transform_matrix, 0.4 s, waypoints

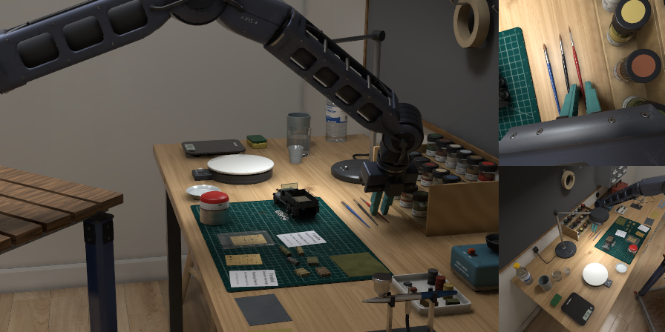R 692 675 765, -30 30 -91, 70 71 0, 14. Camera 1323 -828 1330, -52 81 -28, 84 54 0
matrix: -0.648 0.700 -0.301 0.692 0.634 0.714 0.295 0.675 0.422 0.001 -0.907 0.765; gripper: 0.014

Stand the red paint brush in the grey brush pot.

matrix: -0.648 0.702 -0.297 0.687 0.637 0.713 0.294 0.670 0.418 0.001 -0.909 0.780; gripper: 0.000
